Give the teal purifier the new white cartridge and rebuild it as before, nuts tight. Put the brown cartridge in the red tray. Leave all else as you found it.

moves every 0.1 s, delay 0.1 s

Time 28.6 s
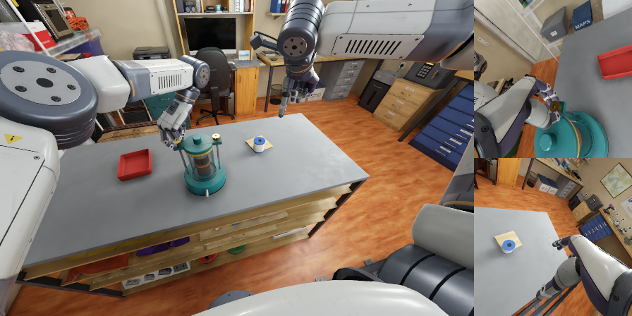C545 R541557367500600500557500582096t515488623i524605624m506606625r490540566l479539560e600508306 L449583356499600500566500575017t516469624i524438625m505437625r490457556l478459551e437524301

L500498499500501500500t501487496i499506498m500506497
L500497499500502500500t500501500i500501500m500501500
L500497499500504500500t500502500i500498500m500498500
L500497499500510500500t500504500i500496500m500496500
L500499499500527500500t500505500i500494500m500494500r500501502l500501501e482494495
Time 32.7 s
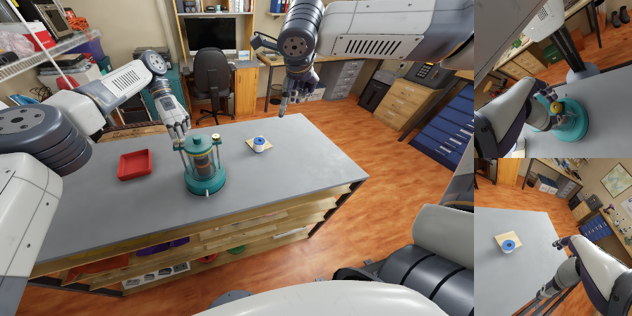C545 R541557367500600500557500582096t515488623i524605624m506606625r490540566l479539560e600508306 L449583356500600499442500581027t516474624i524431625m506433625r490460566l478461559e420540302

L500502501500498500500t499497500i500503500m500505500
L500502500500497500500t499497500i500503500m500505500
L500501500500497500500i500503500m500502500
L500501500500495500500t500502501i500503501m500499500
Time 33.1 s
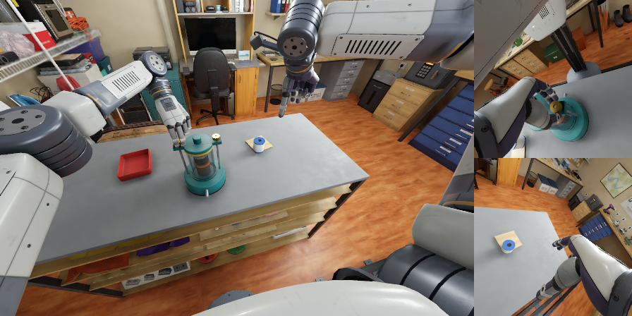C545 R541557367500600500557500582096t515488623i524605624m506606625r490540566l479539560e600508306 L449583356500600499439500579022t515472624i524435625m506436626r490460566l478461559e419541302

L500501500500490500500t500502500i500503500
L500501500500473500500t500499500i500499500m500501500e467496486
L499500500501454501500t501489497i499503498m500506498r500500499l501500499
L498499500500442500500t502481495i499507498m500510497r500500497l501500497
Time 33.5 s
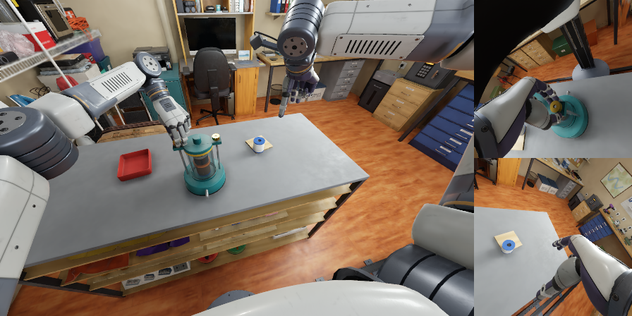C545 R541557367500600500557500582096t515488623i524605624m506606625r490540566l479539560e600508306 L449584356499600500417499556021t515472624i524435625m506436625r490460566l478461559e408539297

L499498499501439499500t503476492i498512497m499512495e439491462
L499498499501438499500t504475491i498513496m499512494r500500497
L500498499501438499500t504475490i498514495m499513494r500500497l501499497e456478459
L501498499501442499500
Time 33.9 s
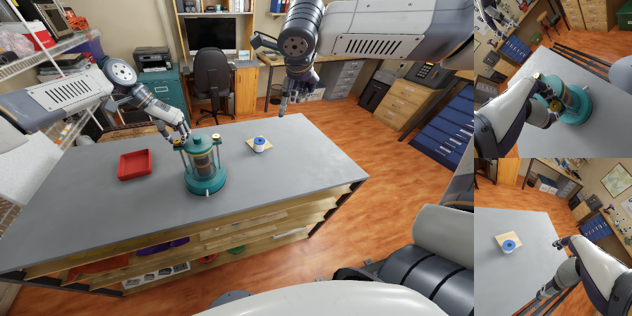C545 R541557367500600500557500582096t515488623i524605624m506606625r490540566l479539560e600508306 L449584356499600499402499479017t514469624i523436625m506438625r490460562l479461556e388535283

L501498499501446499500m500512495r500500497e483464470
L501498499501451499500t505475491i498513496r500500497l500500498
L502498499501454499500e511447483
L502498500500457500500t506475491r500499497l500500498
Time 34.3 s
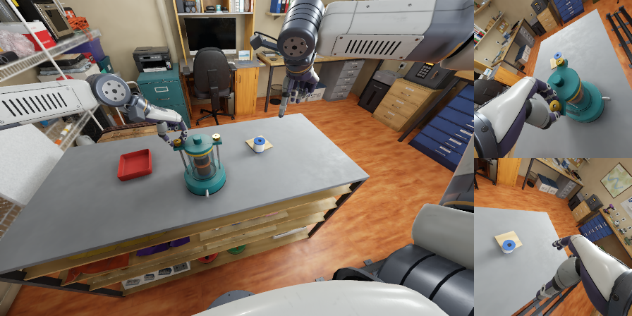C545 R541557367500600500557500582096t515488623i524605624m506606625r490540566l479539560e600508306 L449584356501600500436500423017t513469624i524436625m507438625r491460559l479460553e385520273

L502498500500459501500e537439493
L502498500500459501500
L502498500500459501500t508474490r499499499l500499499
L502498500500456501500e540472506
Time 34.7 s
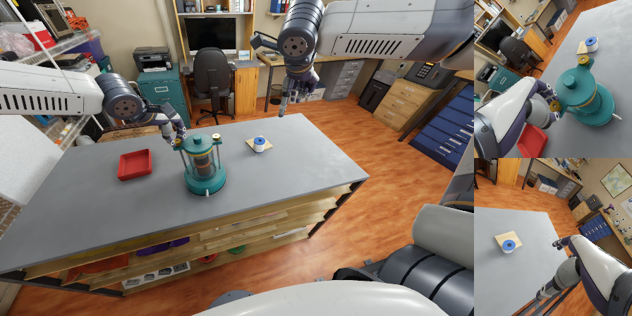C545 R541557367500600500557500582096t515488623i524605624m506606625r490540566l479539560e600508306 L449584356501600499485499401017t512469624i524437625m507438625r490459557l479460552e400500272

L502498500501450501500e527493514
L502498501501444501500r500498499l500499499e517512524
L502498501501441501500e518522532
L502498502500440501500e524526535
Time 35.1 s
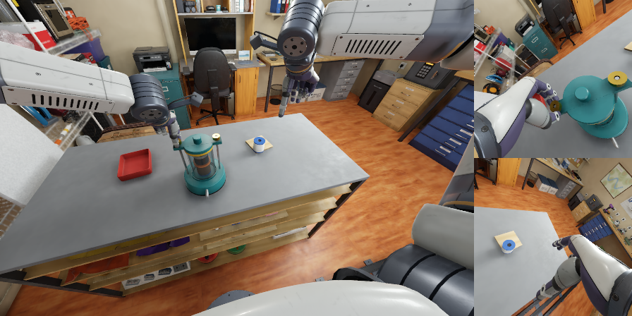C545 R541557367500600500557500582096t515488623i524605624m506606625r490540566l479539560e600508306 L449584356501600500552499414017t514469624i524436625m507438625r490457556l478458551e408502279

L502498502500439501500e527531537
L502498502500438501500
L502498502500437501500
L501498502500437501500
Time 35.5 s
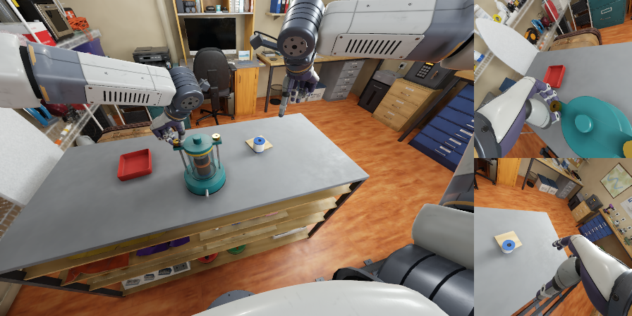C545 R541557367500600500557500582096t515488623i524605624m506606625r490540566l479539560e600508306 L449584356501600500598499478017t514469624i524436625m506438625r490457556l478458551e420512292

L501498503500439501500
L501498503500438501500e530535522
L500499502499440501500e531528516
L499499502499448500500e533515510
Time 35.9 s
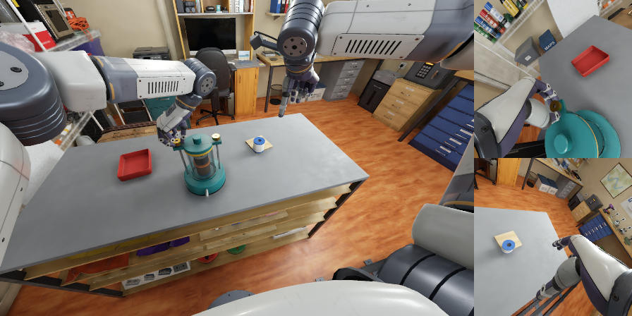C545 R541557367500600500557500582096t515488623i524605624m506606625r490540566l479539560e600508306 L449583356500600500584500555017t514469624i524436625m506438625r490457556l478458551e432523300

L500498502500469500500t508475490i498513495
hold
hold
hold
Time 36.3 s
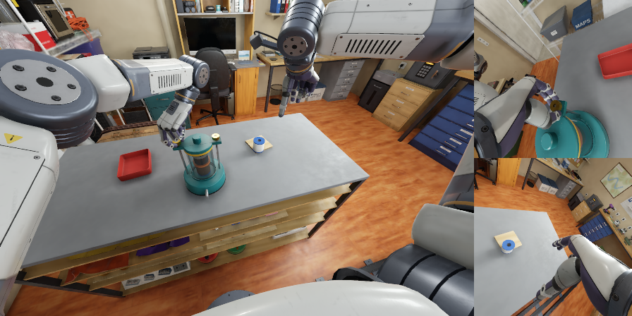C545 R541557367500600500557500582096t515488623i524605624m506606625r490540566l479539560e600508306 L449583356500600500566500575017t515469624i524435625m506438625r490457556l478458551e437523301

L499497502t505479492i498512496m499510495
L499496502500502501500t502491497i499505498m500504498
L499496502500504501500t500501500i500499500m500499500
L499496501500510500500t500503500i500498500m500497500
L499497501500527500500t500505500i500496500m500496500e481493494
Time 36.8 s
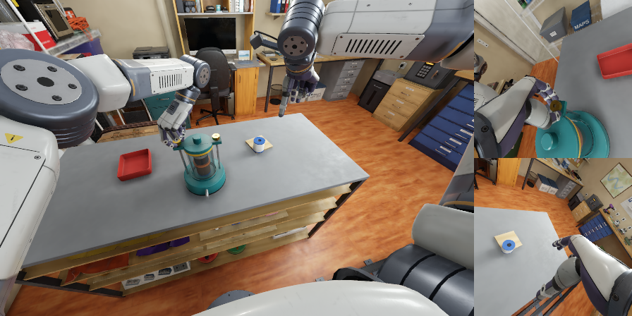C545 R541557367500600500557500582096t515488623i524605624m506606625r490540566l479539560e600508306 L449583356499600500568501573020t515470624i524433625m506436626r490457556l478458551e437523301

L499497500500546500500t500507500i500494500m500493499r500502504l500501503e469488491
L500498500501559500500i500496500m500493499
L500499500500561500500t500503501i500499500m500496500r500502507l501502506
L500500499500561500500m500499500r500500504l500501503
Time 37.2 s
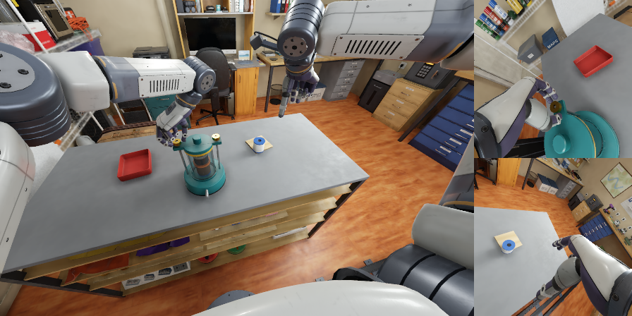C545 R541557367500600500557500582096t515488623i524605624m506606625r490540566l479539560e600508306 L449583356500600501597500522033t515477624i524428625m506429625r490459559l478459553e425517296

L500500499500562500500r500500504
L500499499500562499500m500501500r500500502l500500502
L500500499500562500500r500500502
L499500499500562500500r500500502e449503471
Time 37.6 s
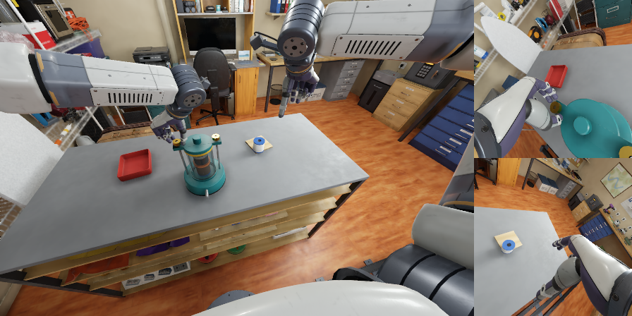C545 R541557367500600500557500582096t515488623i524605624m506606625r490540566l479539560e600508306 L449582356500600500583500445033t515477625i524429625m506429625r490459564l478460557e407514287

L499501499500561500500l500500502
L500500500500560499500r500501501e453515471
L500501500500559499500r500501501
L499500500500554499500l501500501
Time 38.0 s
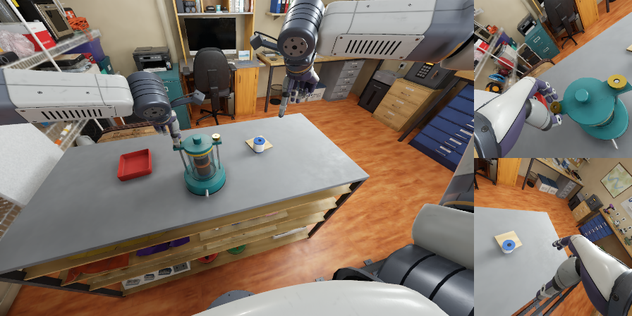C545 R541557367500600500557500582096t515488623i524605624m506606625r490540566l479539560e600508306 L449582356500600500518500402033t515477625i524429625m506429625r490459566l478460559e390518277

L498501500500550500500
L498501501500546499500e483525494
L499501501500545499500e490522499
L499500501500544500500
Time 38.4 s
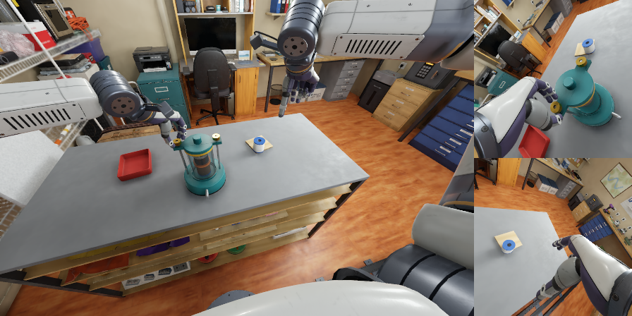C545 R541557367500600500557500582096t515488623i524605624m506606625r490540566l479539560e600508306 L449582356500600500454500411033t515477625i524429625m506429625r490460566l479461560e382528273

L500500501500546500500
L500501501500549500500
L500501501500552500500e518527526
L500501501500556500500
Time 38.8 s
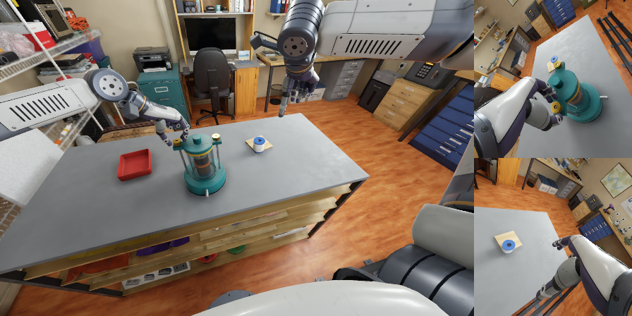C545 R541557367500600500557500582096t515488623i524605624m506606625r490540566l479539560e600508306 L449582356500600499411500454033t515477625i524429625m506429625r490460566l479461560e385539280

L501500501500560500500e541514537
L501501500500562500500
L501500501500560500500
L500501500500549500500e552499530
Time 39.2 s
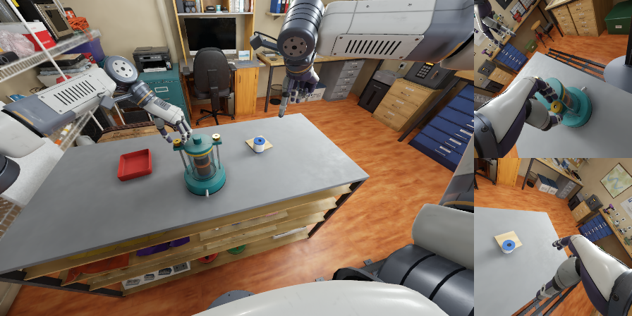C545 R541557367500600500557500582096t515488623i524605624m506606625r490540566l479539560e600508306 L449582356500600500404500529033t515477625i524429625m506429625r490460566l479461560e402544294

L500500500500537501500
L499499500500530502500
L500500500500529501500e538490513
L500500500500520501500
